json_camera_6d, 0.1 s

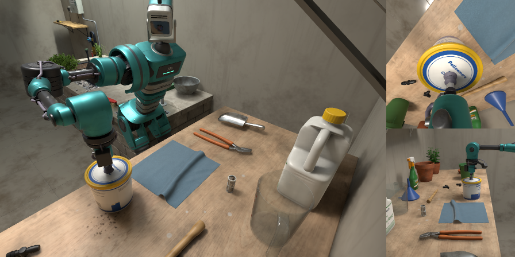R -218 115 545, -1 86 51, 93 -18 32, 0. Camera 505, 4 -84 -54
{"arm": {"position": [-0.218, 0.115, 0.545], "rotation": [-0.368, -0.472, 0.801, 0.930, -0.181, 0.320], "gripper": 0.000}}

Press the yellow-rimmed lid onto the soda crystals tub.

{"arm": {"position": [-0.219, 0.130, 0.555], "rotation": [-0.367, -0.477, 0.798, 0.930, -0.178, 0.321], "gripper": 0.000}}
